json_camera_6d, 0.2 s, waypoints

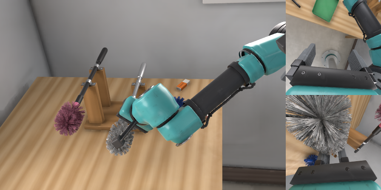R -42 72 1015, -38 27 88, -83 -52 -20, 24. L 300 -3 690, -35 71 62, 6 -64 76, 94. Camera 1575, -10 -80 -59
{"right": {"position": [-0.042, 0.072, 1.015], "rotation": [-0.409, 0.809, -0.421, -0.828, -0.524, -0.202], "gripper": 0.024}, "left": {"position": [0.300, -0.003, 0.690], "rotation": [-0.937, -0.299, -0.183, 0.056, -0.643, 0.764], "gripper": 0.094}}

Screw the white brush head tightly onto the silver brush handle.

{"right": {"position": [-0.042, 0.072, 1.014], "rotation": [-0.410, 0.809, -0.422, -0.827, -0.525, -0.201], "gripper": 0.000}, "left": {"position": [0.300, -0.003, 0.690], "rotation": [-0.937, -0.299, -0.182, 0.056, -0.643, 0.764], "gripper": 0.094}}
